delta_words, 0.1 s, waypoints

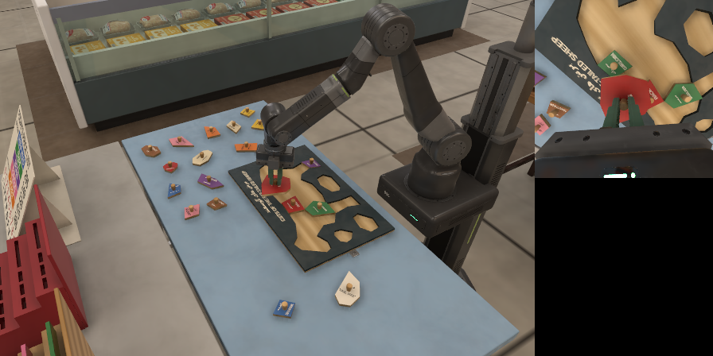R 16 856 1020, 0 100 -1, 99 0 -15, 13. Base. Camera 945, -1 64 77, 100 1 0

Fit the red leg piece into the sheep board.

R right 18 down 1 away 49 ccw 15 close 13 B500499499
